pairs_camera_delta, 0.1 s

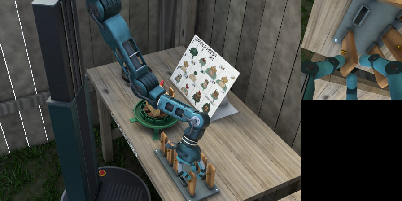R 170 290 1500, 23 81 54, 88 -42 25, 29, tips 0 -22 154, 20 12 153, -20 12 153. Base. Camera 1302, 1 -78 -63

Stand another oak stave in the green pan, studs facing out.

position x=+0 y=+0 z=+0 grip=-9 thumb thumb_x=+0 thumb_y=+8 thumb_z=-1 index index_x=-4 index_y=-2 index_z=+0 middle middle_x=+4 middle_y=-2 middle_z=+0 | base forward=+0 left=+0 turn_left=+0.0
